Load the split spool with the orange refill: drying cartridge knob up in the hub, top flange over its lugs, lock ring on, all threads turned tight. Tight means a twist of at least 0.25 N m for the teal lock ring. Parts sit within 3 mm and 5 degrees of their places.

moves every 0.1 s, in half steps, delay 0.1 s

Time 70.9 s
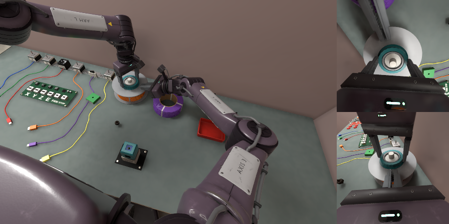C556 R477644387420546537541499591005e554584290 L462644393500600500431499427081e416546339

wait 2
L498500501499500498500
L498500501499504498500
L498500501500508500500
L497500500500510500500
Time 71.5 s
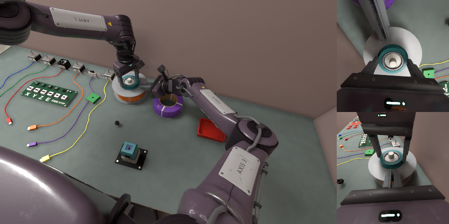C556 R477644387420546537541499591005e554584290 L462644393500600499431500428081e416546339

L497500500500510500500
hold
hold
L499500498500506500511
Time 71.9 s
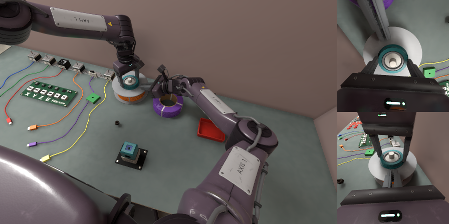C556 R477644387419546537541499591005e554584290 L462644393500600499429500429081e416546339

hold
hold
hold
hold
L497500500
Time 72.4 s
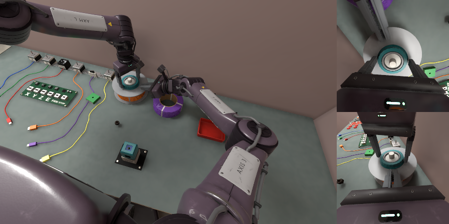C556 R477644387420546537541499591005e554584290 L463644393500600499428500430092e416546339

hold
hold
R508520490493500493525 L497486502
R514506485491500494500 L494466502
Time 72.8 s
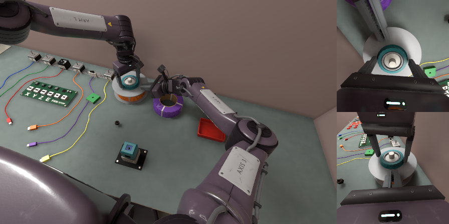C556 R478644386420547537541500591005e554584290 L462643393500600499428500431092e416545339

R526486482 L490444502
R540464477 L483428500
R543448475 L480422499
R542454473 L479426498
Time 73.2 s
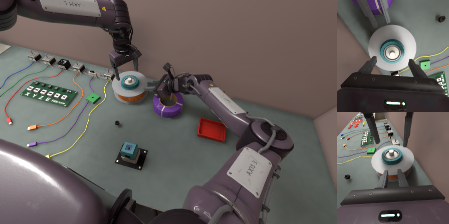C556 R486638382421550536542501591030e561579285 L460629394500600500428500431092e412535337

R535464480 L482440498
R529472485 L486456500
R519482489 L490470502
R511488495 L491480501
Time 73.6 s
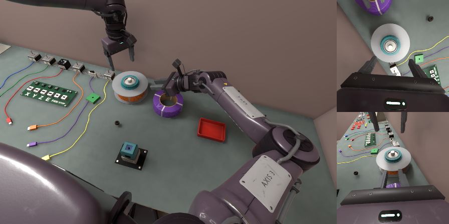C556 R493631379421550535542501591030e566576280 L457618395500600499428500431092e410530335

R505494497
L496496498
hold
L498500497
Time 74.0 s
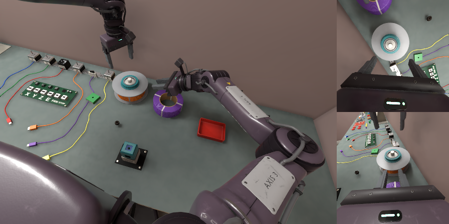C556 R494631379421550535541502591030e566575280 L457617395500600499428499431092e410529335

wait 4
L497498495
hold
L497498495
hold
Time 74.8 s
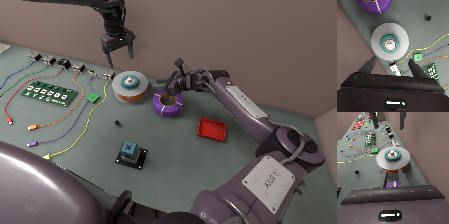C556 R494631379421550535541502591030e566575280 L456616395500600499428499431092e410529335

hold
hold
hold
hold
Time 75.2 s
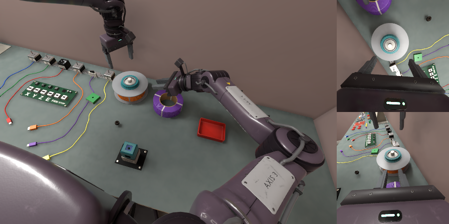C556 R494631379421550535541502591030e566575280 L456616395500600499428499431092e409529335

hold
hold
hold
hold
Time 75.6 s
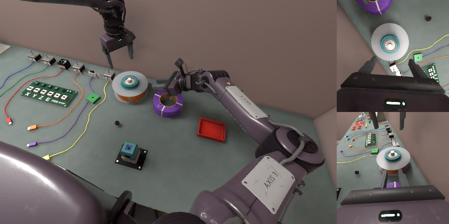C556 R494631379421550535541502591030e566575280 L456616395500600499428499431092e409529335

done
